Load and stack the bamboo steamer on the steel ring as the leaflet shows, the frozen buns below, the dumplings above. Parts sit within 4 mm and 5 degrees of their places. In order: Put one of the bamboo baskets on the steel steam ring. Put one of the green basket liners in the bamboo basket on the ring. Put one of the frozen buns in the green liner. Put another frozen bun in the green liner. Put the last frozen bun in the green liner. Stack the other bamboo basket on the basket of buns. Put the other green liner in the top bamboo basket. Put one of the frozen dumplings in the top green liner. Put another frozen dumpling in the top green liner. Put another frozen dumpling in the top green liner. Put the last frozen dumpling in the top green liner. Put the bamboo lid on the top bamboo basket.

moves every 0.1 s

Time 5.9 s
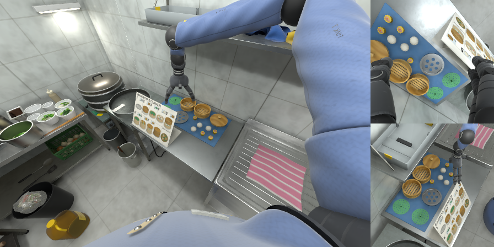C549 R494627417499600500400499494152t500408677i515590678m485590678e585506368

R499499499
B501502499
B503508496
B506516492
B509524489
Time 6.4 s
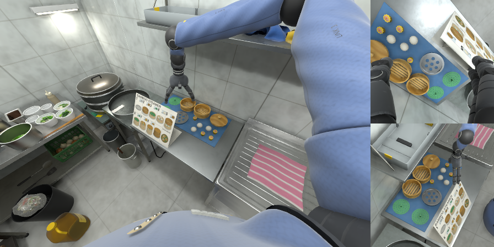C549 R493627418499600500400499494152t500408677i515590678m485590678e584506369

B511531485
B514538482
B517545479
B519549476
B521555474
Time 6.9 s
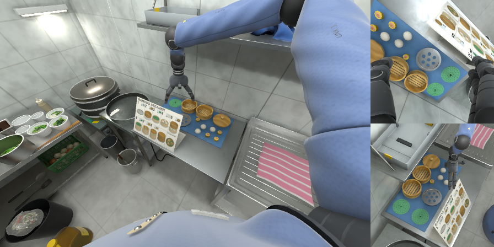C549 R493627418499600500400499494152t500408677i515590678m485590678e586506369

B523559472
B524563470
B524564469
B526566468
R499498498 B525564470
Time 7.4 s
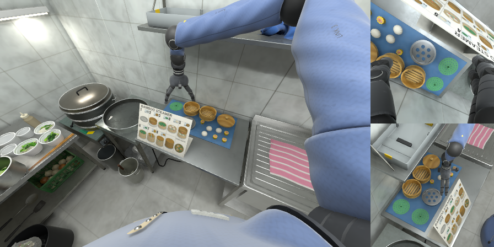C549 R494627418499600500400499494152t500408677i515590678m485590678e586506369

B525565469
B524563470
B523560472
B521555474
B519550476
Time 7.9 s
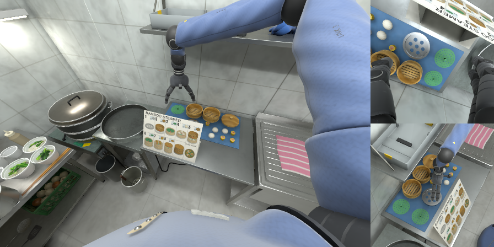C549 R494627417499600500400499494152t500408677i515590678m485590678e588506368

B518546478
B515539481
B512533484
B510526488
B506517492
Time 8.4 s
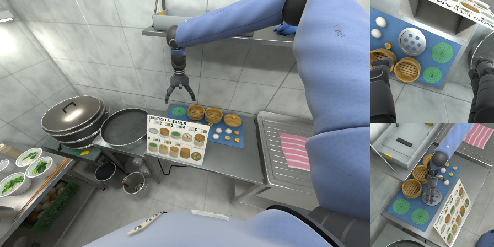C549 R495627417499600500400499494152t500408677i515590678m485590678e588506368

B503509496
hold
hold
hold
hold
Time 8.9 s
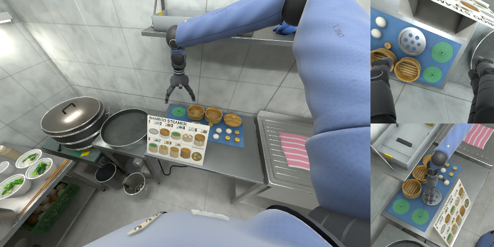C549 R494627417499600500400499494152t500408677i515590678m485590678e585506368

hold
hold
hold
hold
hold
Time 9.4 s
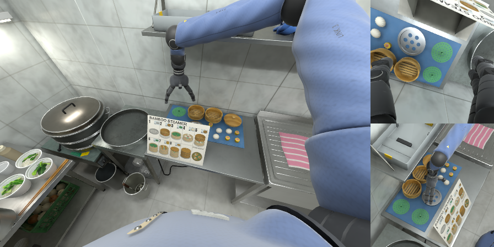C549 R494627417499600500400499494152t500408677i515590678m485590678e586506368

R499501499
R498506499e498510501
R498511498e499516501
R499515498e499520501
R499518499e499522501
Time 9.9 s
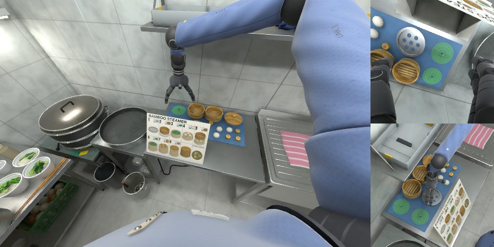C549 R494627417499600500400499494152t500408677i515590678m485590678e586505369

R499524499e499526502
R499524499e499526502
R499522499e499525502
R499518498e499523501
R499519498e499523501
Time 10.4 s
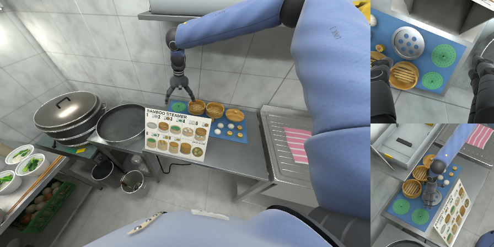C549 R494629417499600500400499494152t500408677i515590678m485590678e585506369

R499519498e499523501
R499519499e499523501
R499519499e499524501
R499521499e499525501
R499521499e499525501
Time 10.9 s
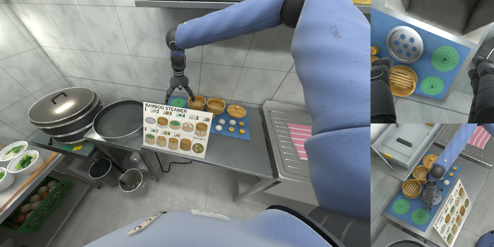C549 R494629418499600500400499494152t500408677i515590678m485590678e585506369

R499521499e499525501
R498520498e499525501
R499520498e499525501
R499521499e499524501
R499520499e499524501
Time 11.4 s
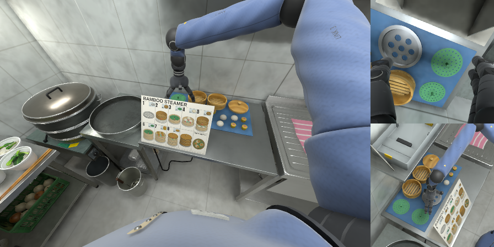C549 R494629418499600500400499494152t500408677i515590678m485590678e585506369

R499520499e499525501
R499521499e499525501
R499521499e499525501
R499520499e499524501
R499518499e499523501
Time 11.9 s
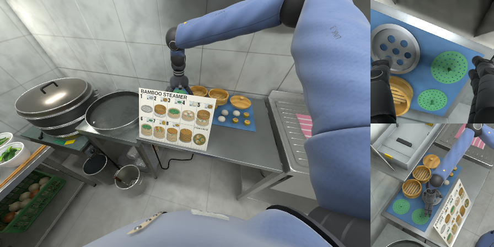C549 R494629418499600500400499494152t500408677i515590678m485590678e585507369

R499514499e499520500
R499509498e499515500
R499504498
hold
hold
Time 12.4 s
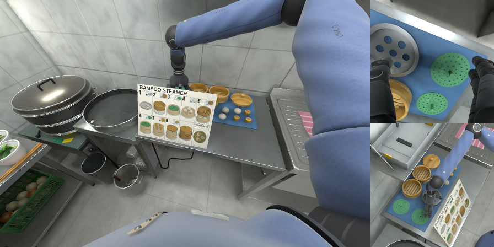C549 R494627418499600500400499494152t500408677i515590678m485590678e586506369

hold
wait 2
Rt500498499i500502499m500502499
Rt500491495i500509495m500509495
Rt500482488i500519489m500519489
Rt500478483i500523485m500523485
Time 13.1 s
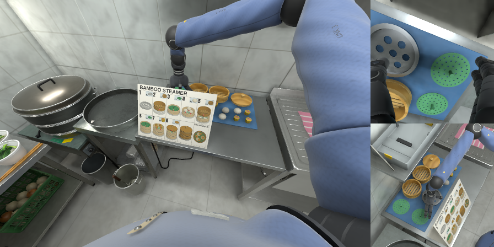C549 R494627418499600500400499494152t500399671i515599673m485599673e586506369

Rt500481485i500520487m500520487
Rt500490491
Rt500496496i500505496m500505496
hold
hold
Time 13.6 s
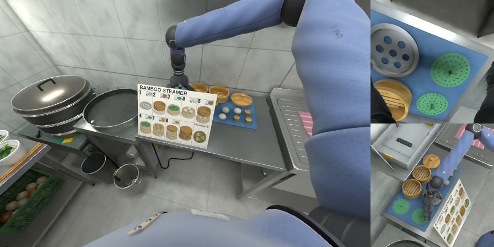C549 R494627418499600500400499494152t500381656i515618660m485618660e586506369

R505498507500499500500t500508508i500491505m500491505
R512498516500497500500t500512510i500487508m500487508
R518497525500495500500t500512511i500488508m500488508
R522497530500493500500t500513509i500490507m500490507
R525497535500491500500t500508506i500491506m500491506
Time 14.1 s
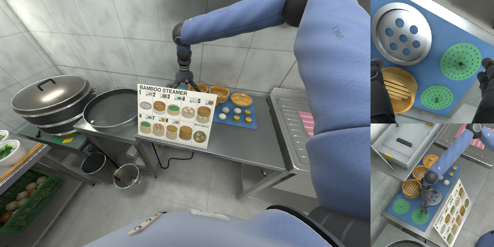C549 R503627430499600500401499485152t500397670i515603670m485603670e587506369

R526497536501490499500t500506503e496499500
R526497536501489499500t500503502i500497502m500497502e493498500
R526496536501489500500t500504502i500496503m500496503e492501502
R527497537501489500500t500504502i500497502m500497502
R527498536501489499500t500513505i500490504m500490504
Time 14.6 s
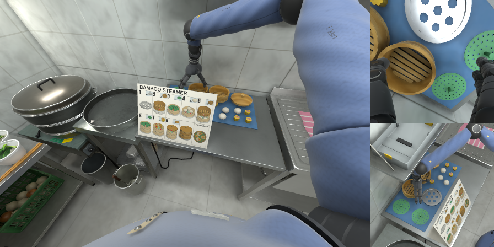C549 R518625451499600499406499465152t500404674i515596675m485596675e585505368

R525500534501491499500t500500501i500497501m500497501
R521501531501493499500t500504502i500494503m500494503
R517502524501495499500t500494498i500503499m500503499
R511502515501497499500
R505501506t500496498
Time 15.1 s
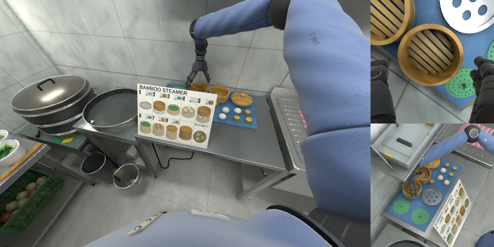C549 R528627464500600499411500455152t500404674i515594676m485594676e580509370

Ri500502499m500502499
hold
hold
R498498499500500500500
hold
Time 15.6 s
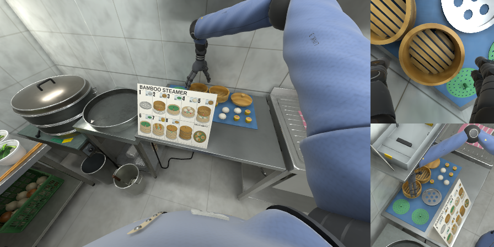C549 R528627464500600500411500455152t500403674i515595675m485595675e580509371

R500503499
R501512498
R501518498
R500519499
R499516499
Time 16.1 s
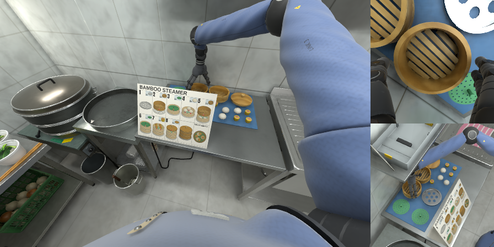C549 R528635464500600500411500455152t500403674i515595675m485595675e580513372

R499511498
R499506498
hold
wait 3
R499498499
R498497498
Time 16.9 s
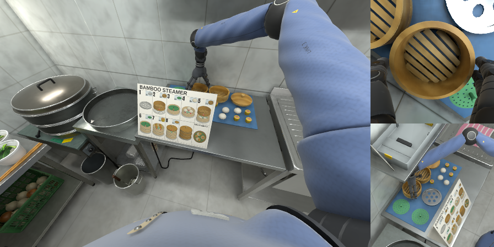C549 R528638464500600500411500455152t500403674i515595675m485595675e580516372

hold
hold
hold
Rt500508503i500497502m500497502
R499498499
Rt500506502i500496502m500496502
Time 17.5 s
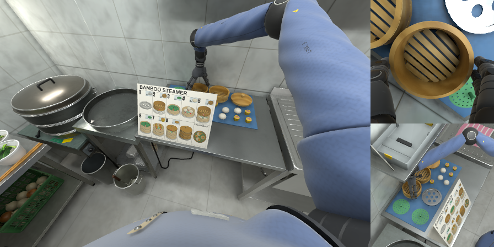C549 R528637464500600500411500455152t500410676i515593677m485593677e580515372

Rt500497499i500496501m500496501
Rt500495499i500496501m500496501
Rt500496499i500493501m500493501
hold
Ri500495500m500495500
Ri500502500m500496500
Rm500496500
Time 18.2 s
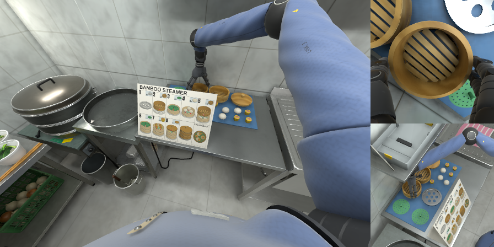C549 R528637464500600500411500455152t500405675i515586678m485582678e580515372

Rt500506502i500498500m500499500
Rt500512505i500491502m500495502
Rt500517506i500487503m500490503
Rt500517506i500487503m500486504
R499496498m500485503
R499488498i500487503
R499476499
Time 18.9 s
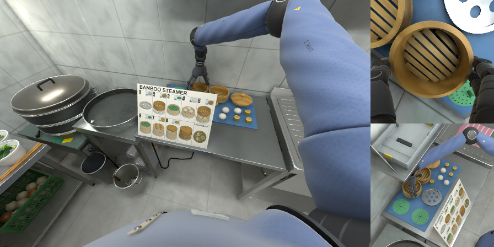C549 R528634464500600500411500455151t500409677i515582679m485582678e580514372

R499463499m500486503
R498458491
R496466474
R496480458
R496494450e531489489
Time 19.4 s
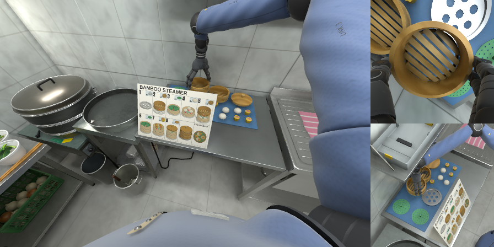C549 R527619454500600501411500455151t500409677i515583679m485582678e589503367

R495503448499499500500e529494490
R493509448e526500493
R493512450e524503494
R494516454e520507496
R496518462e515511499
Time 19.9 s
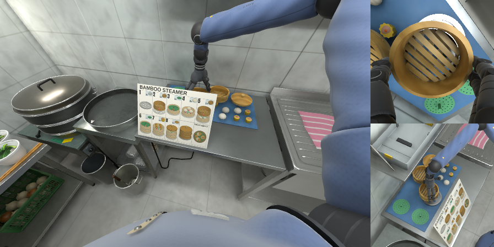C549 R524626426500600501411501454151t500409677i515583679m485582678e603501362

R497518475e509512502
R498514487
R498506495
hold
R499498498
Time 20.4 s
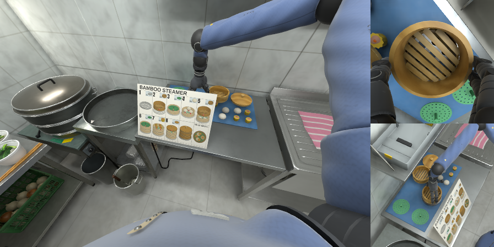C549 R523631421500600500411500454151t500409677i515582679m485582678e606504362

hold
R499500499t500515505i500486503
R498503499
R498505498
R499506498
R499506499
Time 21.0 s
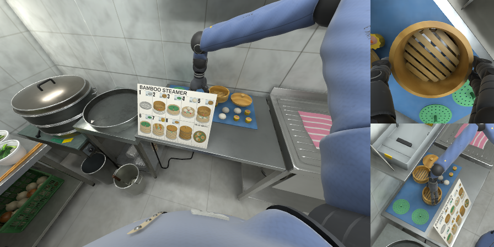C549 R523634421500600500411500454151t500409677i515582679m485582678e606506363

R499505499
R499503499
hold
hold
Rt500512504i500488503m500487503
R499499499t500505502i500495501m500495501
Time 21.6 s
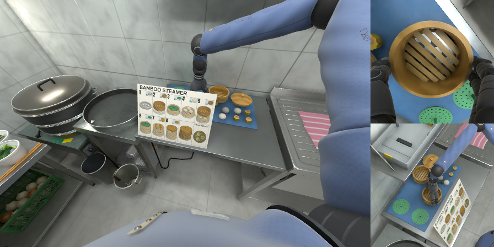C549 R523636421500600500411500454151t500408676i515582679m485582678e606507364

Rt500499500i500501500m500501500
Rt500499500i500502500m500502500
Rt500498499i500503500m500503500
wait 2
Ri500504500m500504500
Rt500502501m500505500
Ri500503500
Rt500502501
R499494498t500502501
R499488498
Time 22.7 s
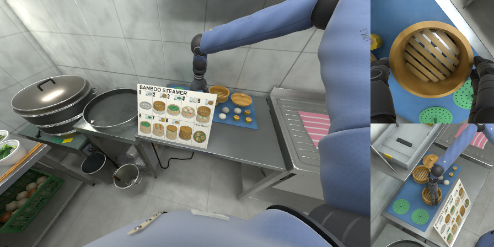C549 R523635421500600500411500454152t500407676i515590678m485591678e606507364

R499481499
R499476499e499489496
R499482499e498490497
R499492499
hold
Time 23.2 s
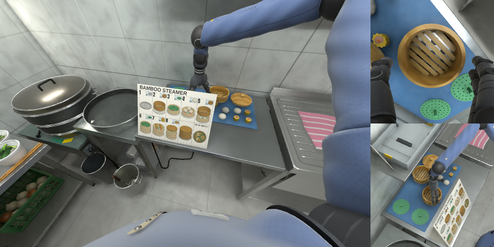C549 R523627421500600500411500454152t500408677i515590678m485591678e606502362

hold
R493492501t500502500i500498500m500498500
R485486502t500511500i500489500m500489500
R474487505t500512500i500489500m500488500
R466493508t500510499i500490499m500489499
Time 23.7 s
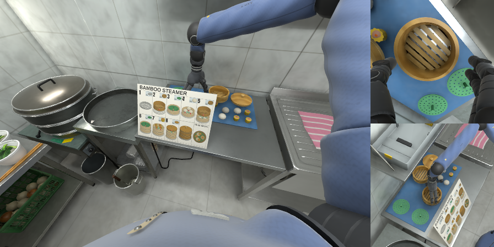C549 R517624422500600500411500454140t500418677i515580679m485580679e601500363

R460498510500499500500t500508499i500490499m500489499
R458502511t500506500i500489500m500488500e460506512
R457505510501499500500t500506500i500488500m500487500e458507511
R457506510t500506500i500488500m500487500e458510511
R459508509501499500500t500507500i500488500m500488500e460514511
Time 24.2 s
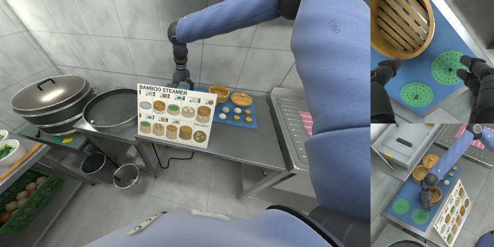C549 R495625428500600499412500453111t500429677i515563678m485562678e579503369

R459510509t500508500i500488500m500487500e461514509
R462514509t500509500i500488500m500487500
R468515508t500509500i500488500m500489500
R477515505t500510500i500495500m500495500
R487513502501499501500t500510500i500495500m500497500
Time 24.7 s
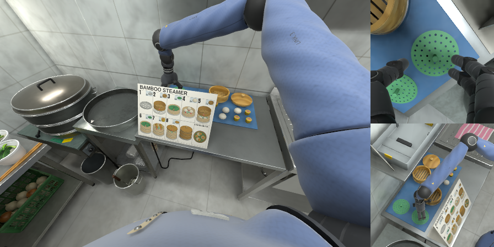C549 R478632433500600499412500452083t500441677i515547678m485545678e561510372

R495506500t500509500m500498500
Rt500500499i500499500m500499500
Rt500505500i500494500m500494500
Rt500504500i500499500m500499500
Rt500505500
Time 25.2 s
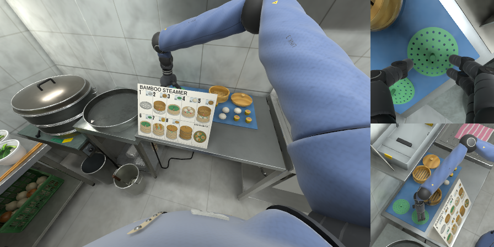C549 R476635433499600500413500451067t500452677i515542678m485541678e561512373

Ri500498500m500498500
R499501499t500508499i500492499m500492499
R499504499t500505500i500495500m500495500
R499508499t500511500i500489500m500490500
R499512499t500511501i500489501m500489501
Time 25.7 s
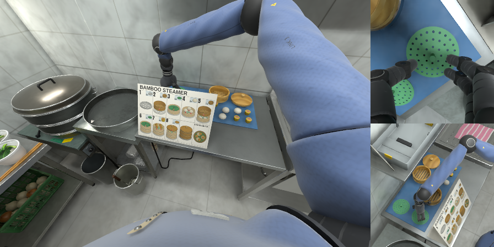C549 R476637433499600500413499452055t500459676i515537678m485536678e560513373

R499513499t500511500i500488500m500489500
R499513499t500510500i500495500m500495500
R499511499t500505500i500496500m500496500
R499508499t500501500i500498500m500499500
R499504499t500507498i500492498m500492498
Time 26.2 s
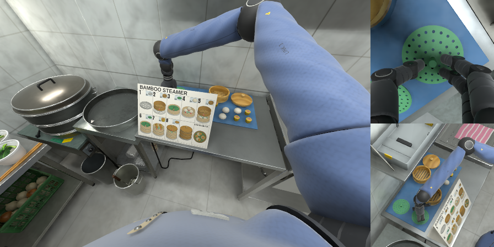C549 R476645434499600500413500452029t500473676i515524678m485524678e560518374

Rt500501500i500499500m500499500
Rt500505499i500496499m500496499
Rt500498501i500503501m500503501
Rt500500501i500500501m500500501
Rt500503501i500496501m500497501
Ri500495500m500495500
Rt500505500i500494500m500494500
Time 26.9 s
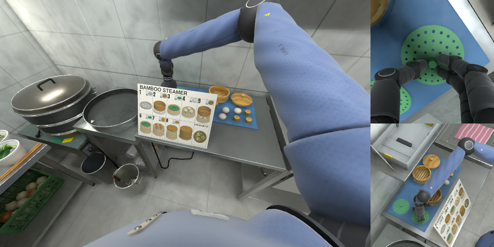C549 R476645434499600500413500452019t500478677i515520679m485520678e560518375

Rt500505500i500494500m500495500
Rt500505500i500494500m500495500
Rt500505500i500494500m500494500
Rt500505500i500494500m500495500
Rt500500499i500499499m500494500
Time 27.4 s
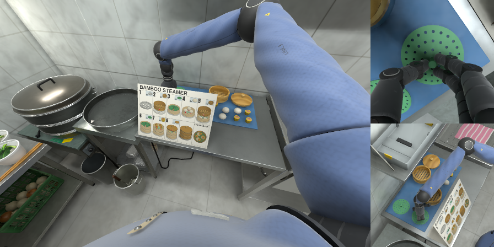C549 R476645434499600500413500452005t500485677i515513679m485512678e560518375

Rt500502499i500496498m500499499
Rt500506497i500494497m500498498
Rt500509497i500492497m500497498
Rt500509497i500492497m500496498
R500492499e495495499
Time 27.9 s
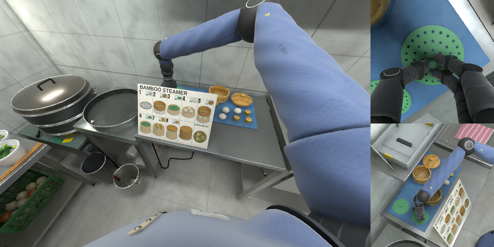C549 R476645434499600500413499452000t500487676i515512679m485506676e560518375

R500484499i500491497e496491498
R504471497t500506497e503485496
R511461496
R522458494
R533462491
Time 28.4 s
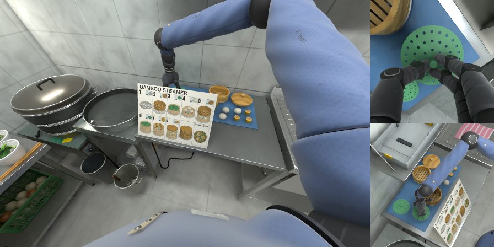C549 R480631433499600501413500452000t500487676i515513679m485505675e567507371

R542470489
R547478488e541484490
R550488487e542488489
R550493487
R549500487
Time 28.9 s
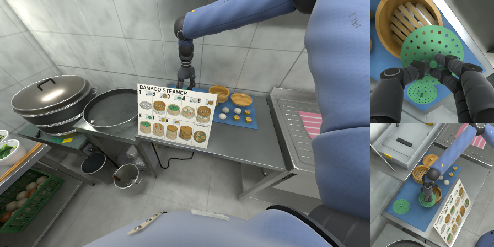C549 R507620426499600501413500451000t500487676i515512679m485505675e592498365

R545505488
R533510491
R521513494e514507498
R509510496
hold
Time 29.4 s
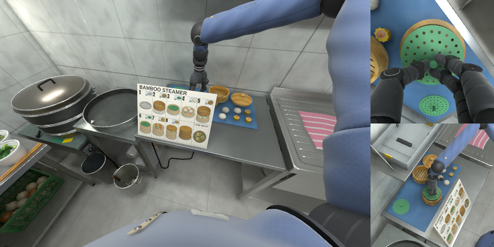C549 R523625423499600500413499451000t500487676i515512679m485505675e605500361

hold
R500503499498500501500
R501508499497500503500
R501513500
R499514499
